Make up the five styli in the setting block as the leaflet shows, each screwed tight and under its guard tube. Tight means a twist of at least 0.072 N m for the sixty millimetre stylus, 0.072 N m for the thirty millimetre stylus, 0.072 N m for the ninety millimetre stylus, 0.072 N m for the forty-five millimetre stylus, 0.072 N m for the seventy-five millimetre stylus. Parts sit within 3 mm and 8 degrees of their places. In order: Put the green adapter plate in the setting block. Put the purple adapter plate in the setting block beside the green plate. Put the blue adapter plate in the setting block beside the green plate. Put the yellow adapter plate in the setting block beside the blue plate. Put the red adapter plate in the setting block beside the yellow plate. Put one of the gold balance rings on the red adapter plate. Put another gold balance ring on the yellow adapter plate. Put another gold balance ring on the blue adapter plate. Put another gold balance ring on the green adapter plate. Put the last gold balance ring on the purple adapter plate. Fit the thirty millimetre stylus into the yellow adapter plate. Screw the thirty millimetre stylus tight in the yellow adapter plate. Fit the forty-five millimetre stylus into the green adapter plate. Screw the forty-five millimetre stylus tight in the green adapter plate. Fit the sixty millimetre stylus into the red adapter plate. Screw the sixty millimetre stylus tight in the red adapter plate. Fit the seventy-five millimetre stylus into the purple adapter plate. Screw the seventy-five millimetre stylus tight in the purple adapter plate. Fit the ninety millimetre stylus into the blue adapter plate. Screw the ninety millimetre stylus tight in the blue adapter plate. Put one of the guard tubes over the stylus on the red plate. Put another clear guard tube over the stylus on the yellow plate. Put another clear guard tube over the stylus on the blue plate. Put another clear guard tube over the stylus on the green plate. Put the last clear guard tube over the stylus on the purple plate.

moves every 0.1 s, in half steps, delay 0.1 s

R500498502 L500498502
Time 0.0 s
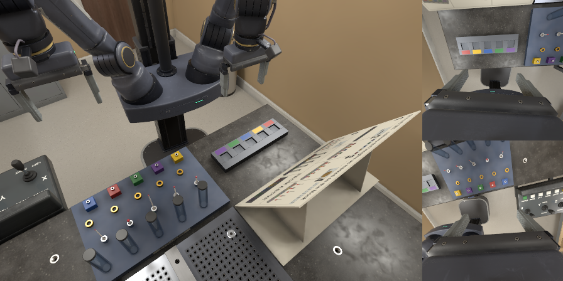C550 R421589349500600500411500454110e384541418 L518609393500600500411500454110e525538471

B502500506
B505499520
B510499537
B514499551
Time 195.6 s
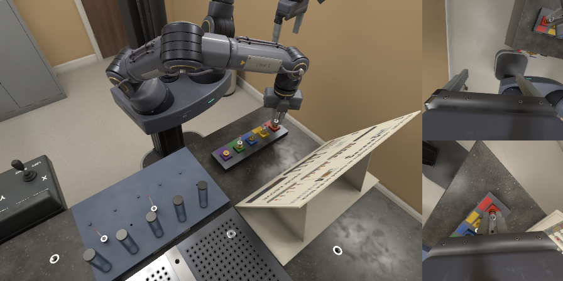C550 R552653402500600500597500475014e480569381 L562609465500600500426500432110e515540527

R498500501500598500500
R498500500500602500500
R496500499500602500500
R496500499500602500500
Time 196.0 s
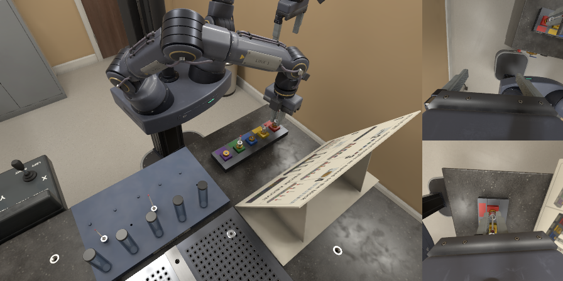C550 R552653402500600500554500416014e480565386 L562609465500600500426500432110e515540527

R496500501500602500500e503488519
R496500501500602500500
R496500501500602500500
R496500501500602500500
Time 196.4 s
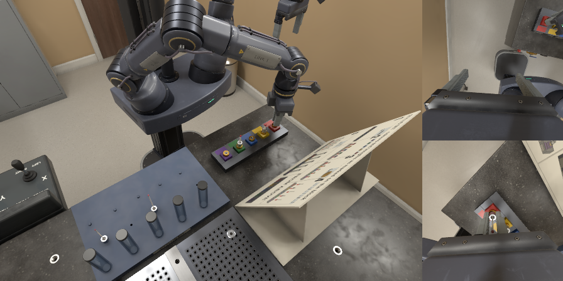C550 R552653402501600500480500402014e481562391 L562609465500600500426500432110e515540527

R496500501500602500500
R496500501500600500500
R496500501502600500500
R496500501502602500500
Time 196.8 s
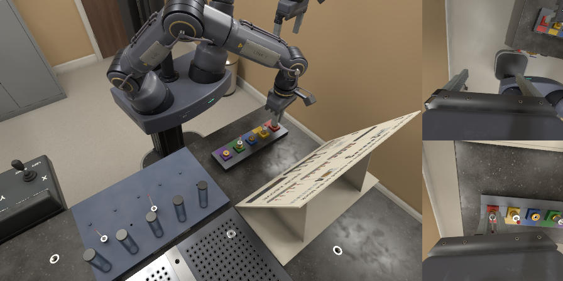C550 R552653402501600500417500444014e481559398 L562609465500600500426500432110e515540527

R496500501500600502500
R496500501500600502500e506494526
R496500501500602500500
R496500501500600500500
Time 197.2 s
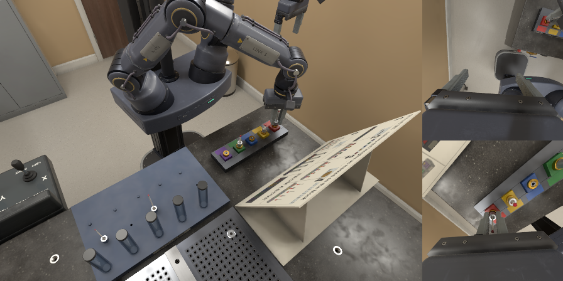C550 R552653402500600500401500517014e482557404 L562609465500600500426500432110e515539527

R498500501500600500500
R498500501500602500500
R498500501500600500500
R498500501500594500510
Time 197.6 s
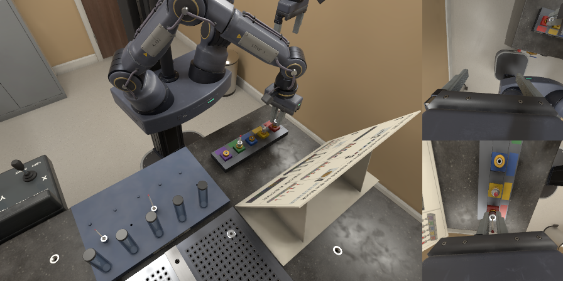C550 R552653402500600500441500581014e484556411 L562609465500600500426500432110e515539527

R498500501500560500508
hold
hold
hold
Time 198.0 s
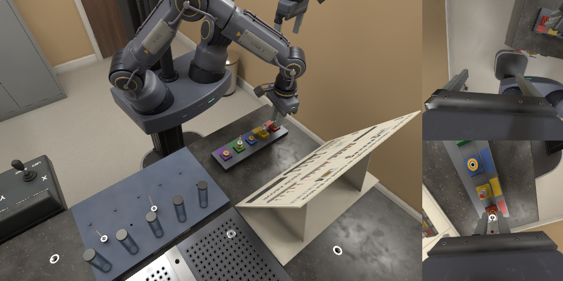C550 R552653402500600500464500593024e484556414 L562609465500600500426500432110e515540527

hold
R496498499500492500500
R496498499500454500500
R498498500500412500500
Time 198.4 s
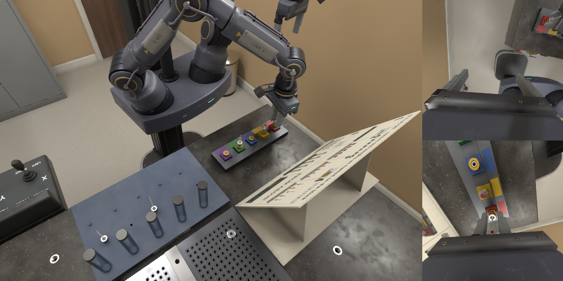C550 R551653402500600500451500587022e484556413 L562609465500600500426500432110e515539527

R498498500500394500500e492506457
R498498500500392500500
R498498500500388500500
R498498501500390500500
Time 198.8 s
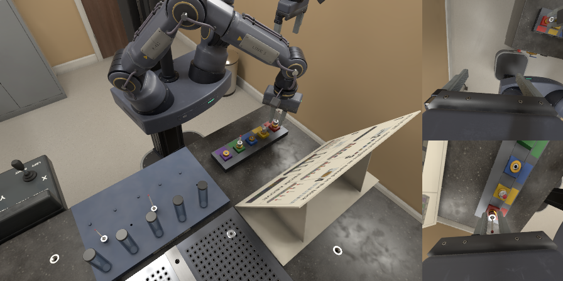C550 R552653402500600499403500523022e483557404 L562609465500600500426500432110e515540527

R498498501500392500500
R498498500502390500500
R498500500502390500500
R496500499500390500500
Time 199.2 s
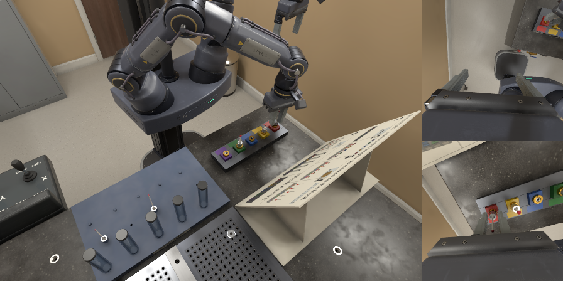C550 R552653402500600500417500444022e482559397 L562609465500600500426500432110e515540527

R498498501500390500500
R498498501500388500500
R498500500500390500500
R498500500500390500500e497520464
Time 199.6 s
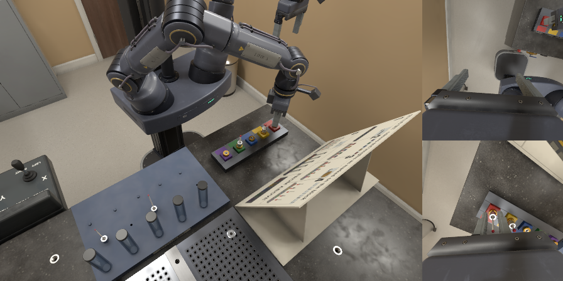C550 R552653402500600500486500401022e481562391 L562609465500600500426500432110e515540527

R496498499500392500500
R496498499500392500500
R498498501500390500500
R498498501500390500500
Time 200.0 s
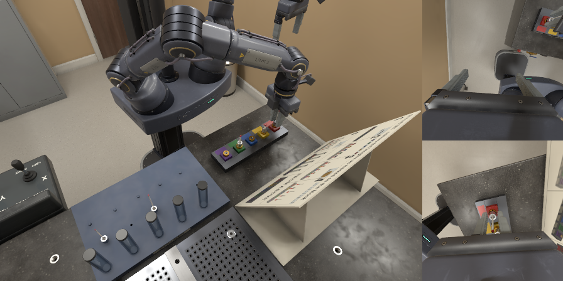C550 R552653402500600500563500422022e480566385 L562609465500600500426500432110e515540527

R498498500500390500500
R498500500500388500500
R498500500500390500500
R498498501500392500500e500526475
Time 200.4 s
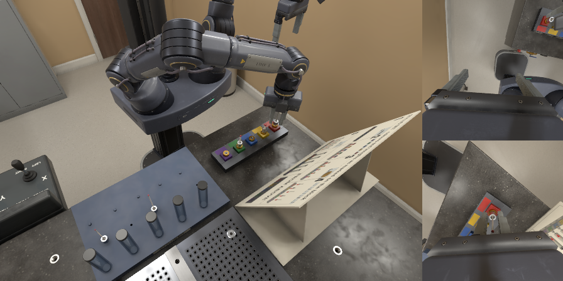C550 R552653402500600500600500495022e480570380 L562609465500600500426500432110e515540527

R498498500500390500500
R498498500500392500500
R498498501500390500500
R498498501500392498500
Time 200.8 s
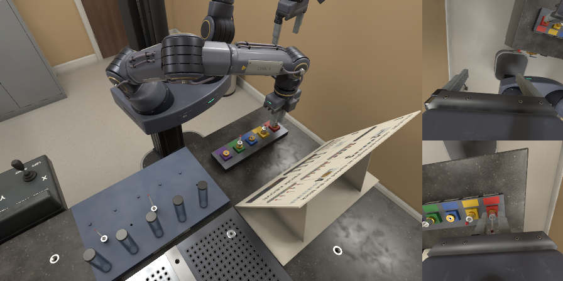C550 R552652402500600500572501570022e480575376 L562609465500600500426500432110e515540527

R498500500500388500500
R498500500500398500500e502526482
R498498500500436500500
hold
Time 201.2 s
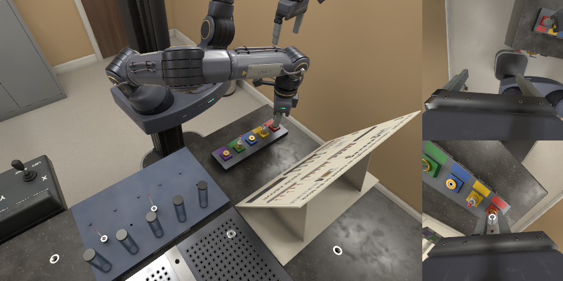C550 R552653402500600500511500599022e481579373 L562609465500600500426500432110e515539527

hold
R498498501500500500477
hold
hold
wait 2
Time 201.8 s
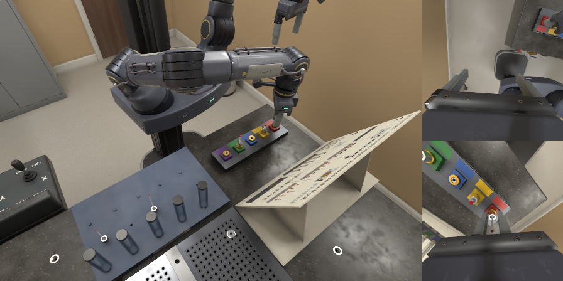C550 R552652402500600500509500600016e481579373 L562609465500600500426500432110e515539527

hold
hold
hold
R498500500500546498500
R498500500500592498500
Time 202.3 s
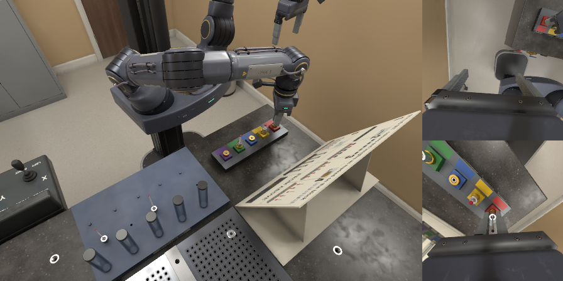C550 R552653402500600500523500597015e480579373 L562609465500600500426500432110e515539527

R498500500500606500500
R498500501500612500500
R496500501500610500500e501482515
R496500501500610500500
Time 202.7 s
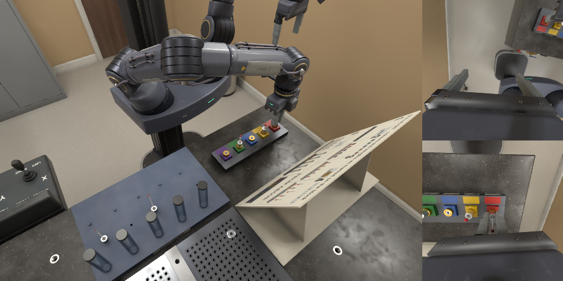C550 R552653402500600500587500549014e480574377 L562609465500600500426500432110e515539527

R496500501500608500500
R496500501500612502500
R498500501500608502500
R498500501500610500500e503486519
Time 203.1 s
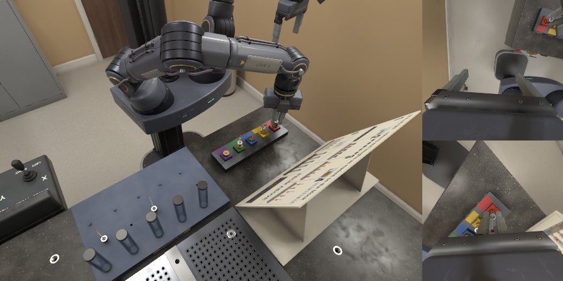C550 R552653402500600500595500469014e480569381 L562609465500600500426500432110e515539527

R496500501500610500500
R496500501500608500500
R496500501500610500500
R498500501502610500500
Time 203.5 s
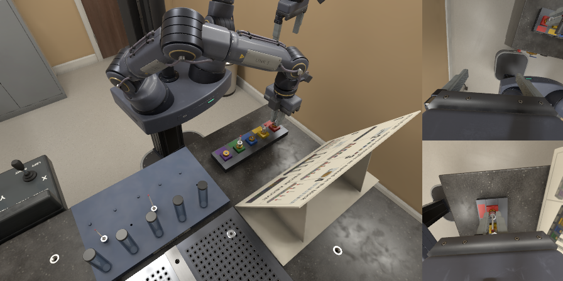C550 R552653402501600500540499409014e480564387 L562609465500600500426500432110e515539527

R498500501502608500500
R498500501500608500500
R498500501500610500500
R498500501500610500500e504490524
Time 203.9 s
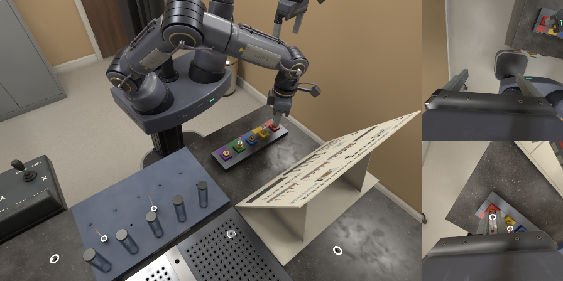C550 R552653402500600500460500408014e481561393 L562609465500600500426500432110e515539527

R496500499500608500500
R496500499502612500500
R496500501500612500500
R498500501500608500500
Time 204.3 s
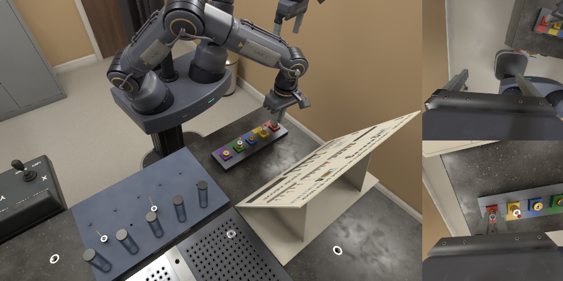C550 R552653402500600500405500468014e482558399 L562609465500600500426500432110e515539527

R498500501500610500500
R498500500500608500500
R498500500500610500500
R498500500500610500500
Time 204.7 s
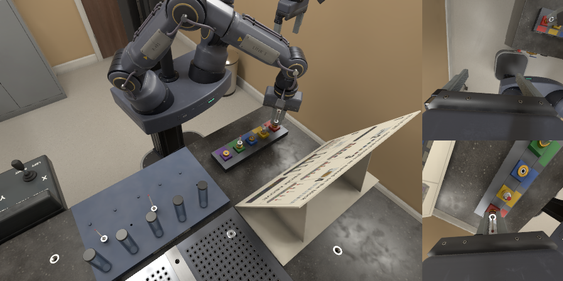C550 R552653402500600500412500548014e483556407 L562609465500600500426500432110e515539527

R498500501498610500500
R496500501498602500510e505498528
R496500499500562500508
R496500499500522500500
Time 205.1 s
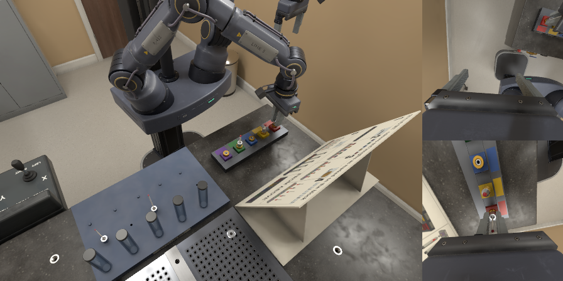C550 R552653402500600500463500593014e484556413 L562609465500600500426500432110e515540527

hold
hold
hold
hold
hold
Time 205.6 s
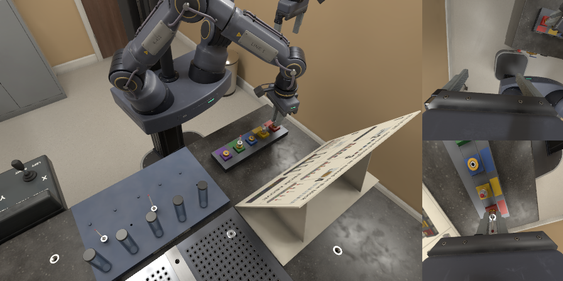C550 R552653402500600500464500593018e484556413 L562609465500600500426500432110e515540527

hold
hold
R498498501500492500500
R498498501500454500500
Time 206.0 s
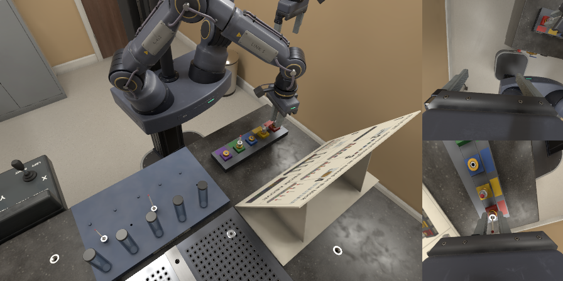C550 R552653402500600500462500592022e484556413 L562609465500600500426500432110e515540527

R498498500500414500500
R499498498500396500500
R498498500500392500500
R498500501500394500500
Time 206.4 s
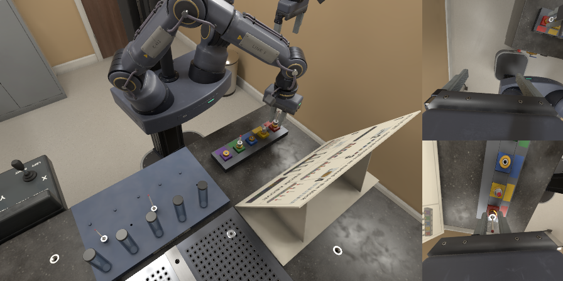C550 R552653402500600500410500544022e483557406 L562609465500600500426500432110e515540527

R498500501500392500500
R498498500502394500500
R496498499502392500500
R496498499500392500500
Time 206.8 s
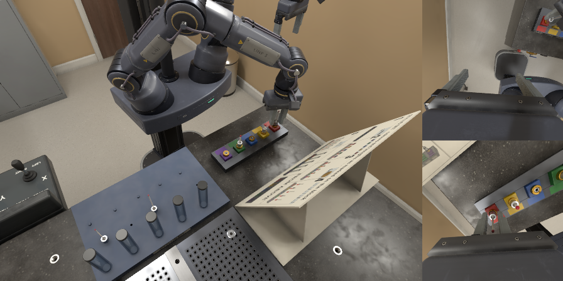C550 R552653402500600500407500464022e482559399 L562609465500600500426500432110e515540527

R498498500500392500500
R498498501500392500500e497518464
R498500501500394500500
R498500500500392500500
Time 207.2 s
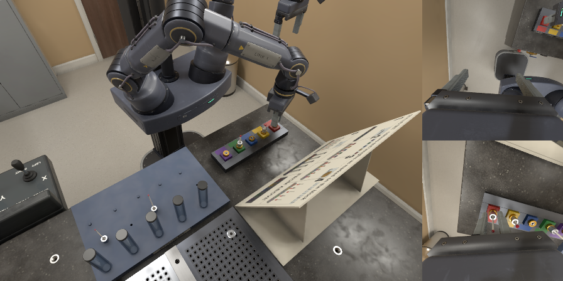C550 R552653402500600500463500407022e481562392 L562609465500600500426500432110e515540527

R498498500500394500500
R496498499500392500500
R498498501500392500500
R498498501500392500500
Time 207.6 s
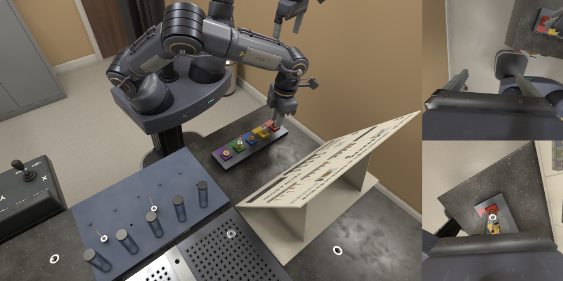C550 R552653402500600500542500409022e481565387 L562609465500600500426500432110e515540527

R498500500500390500500
R498500500500392500500
R496498499500392500500e499524471
R498498501500394500500
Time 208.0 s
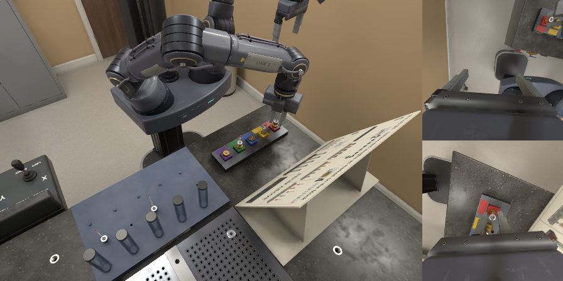C550 R552653402500600500595500469022e480569381 L562609465500600500426500432110e515540527

R498500500500392500500
R498498500500394500500
R496498501500390500500
R498498501500392500500
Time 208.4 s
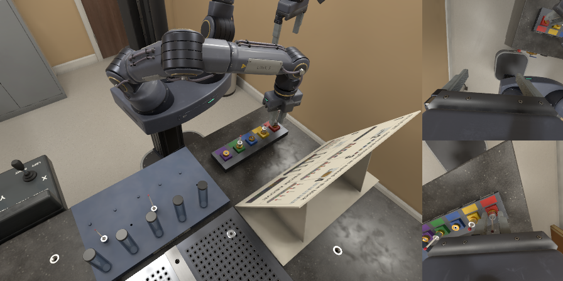C550 R552653402500600500587500549022e480574377 L562609465500600500426500432110e515540527

R498498500500392500500e501526480
R498500500500392500500
R498500500500398500500
R498498501500436500500
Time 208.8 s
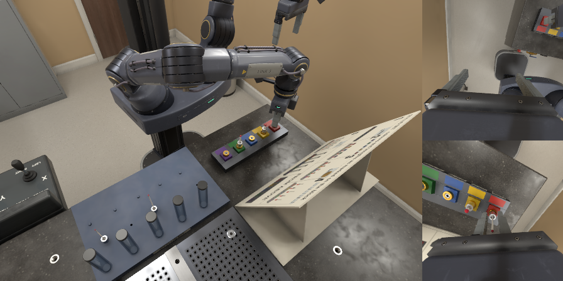C550 R552653402500600500526500597022e481579373 L562609465500600500426500432110e515539527

hold
hold
R498498500500500498477
hold
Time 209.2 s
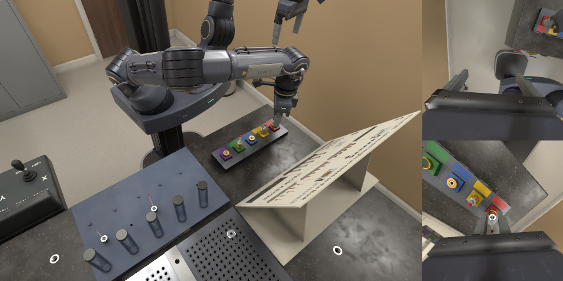C550 R552653402500600500516500599022e480579373 L562609465500600500426500432110e515539527

hold
hold
hold
hold
R496500501500546500500
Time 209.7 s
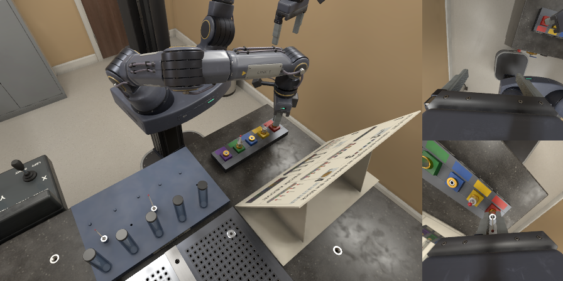C550 R552653402500600500516500599014e480579373 L562609465500600500426500432110e515539527

R496500501502594500500
R498500501500608500500e501486513
R498500501500608502500
R498500501500610500500
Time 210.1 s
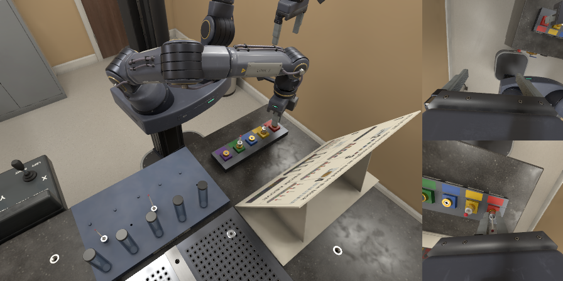C550 R552653402500600500573500569014e480575376 L562609465500600500426500432110e515540527

R498500501500610500500
R498500501500608500500
R498500501500612500500
R498500501500610500500
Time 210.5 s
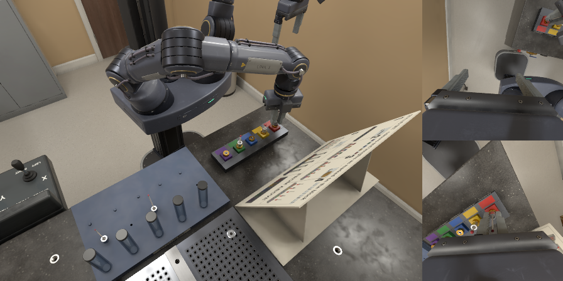C550 R552653402500600500600500492014e480570381 L562609465500600500426500432110e515540527

R498500501500608500500e500486516
R498500501500608500500
R498500501500610500500
R498500501500610500500
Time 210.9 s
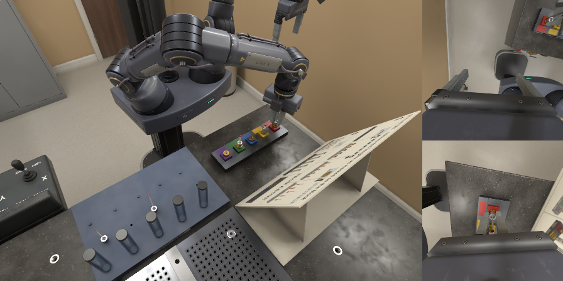C550 R552653402500600500561500421014e480566385 L562609465500600500426500432110e515540527

R498500501500608500500
R498500500500610500500
R498500500500610500500
R498500500500610500500
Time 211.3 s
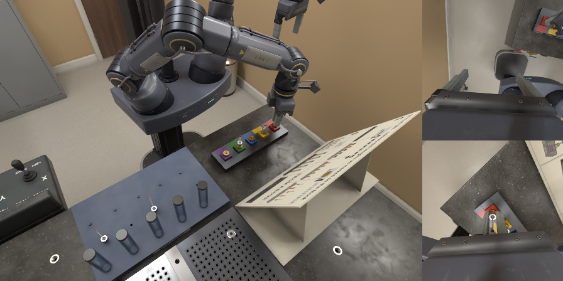C550 R552653402500600500483500401014e481562392 L562609465500600500426500432110e515540527

R498500500500608500500e502488523
R498500500500608500500
R496500499500610500500
R496500499498610500500
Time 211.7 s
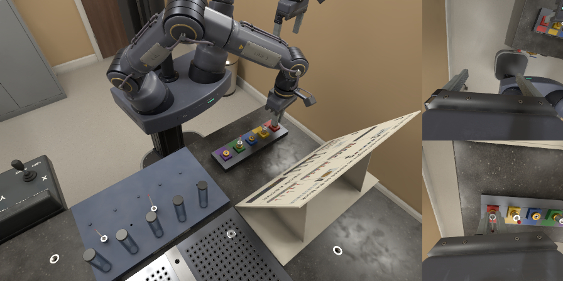C550 R552653402500600500416500445014e482559398 L562609465500600500426500432110e515540527

R496500499498610500500
R498500500500608500500
R498500500500612500500
R498500501500610500500e505494530
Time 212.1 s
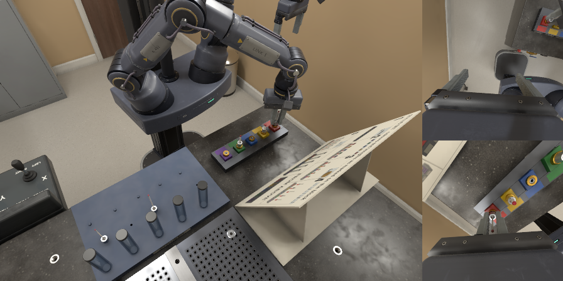C550 R552653402500600500403500526014e483557406 L562609465500600500426500432110e515540527

R496500501498608500500
R496500501500610500500
R496500501500600500510
R496500501500564500509
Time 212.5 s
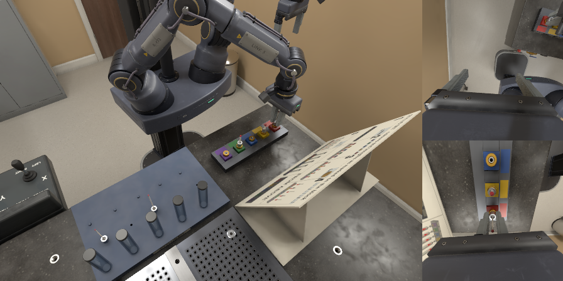C550 R552653402500600500454500589014e484556413 L562609465500600500426500432110e515539527

hold
hold
hold
R498498500500500500500
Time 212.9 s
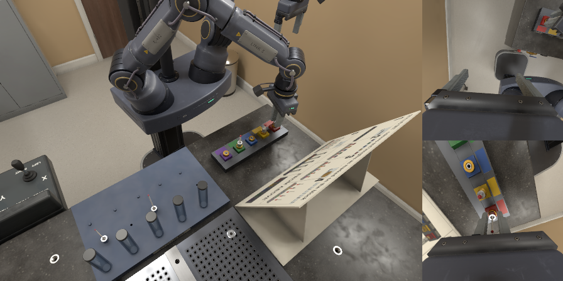C550 R552653402500600500470500596023e484556414 L562609465500600500426500432110e515540527

R500498500500492500500
R498498500500454500500
R498498500500412500500
R498498500500392500500
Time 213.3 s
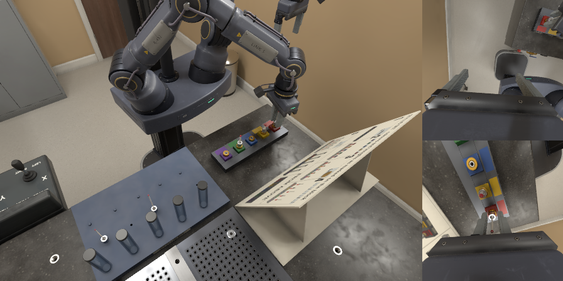C550 R552653402500600500449500586023e484556411 L562609465500600500426500432110e515539527

R498498500500392500500e494506459
R496498499500390500500
R496498499500390500500
R498500501500392500500
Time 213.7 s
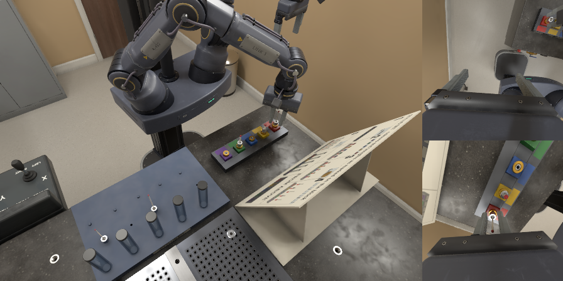C550 R552653402500600500402500520023e482557403 L562609465500600500426500432110e515539527

R498500501500392500500
R498498500500390500500
R498498500500390500500
R498498500500390500500
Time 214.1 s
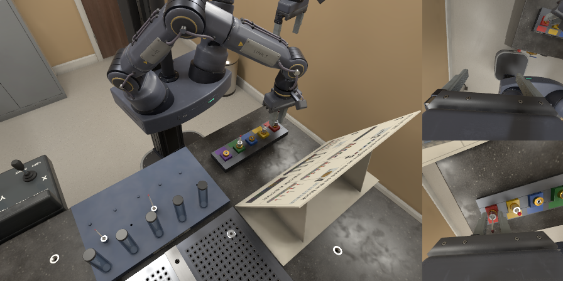C550 R552653402500600499419500441023e482560396 L562609465500600500426500432110e515539527

R498500501500392500500e497520464
R496500501500392500500
R496498499500392500500
R498498500500390500500
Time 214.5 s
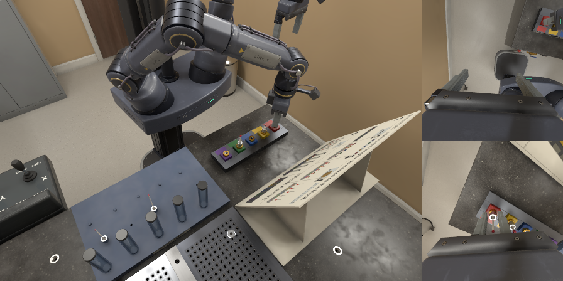C550 R552653402500600500488500401023e481563389 L562609465500600500426500432110e515540527

R498498500500388500500
R498498500500388500500
R498498501500392500500
R498500501500390500500
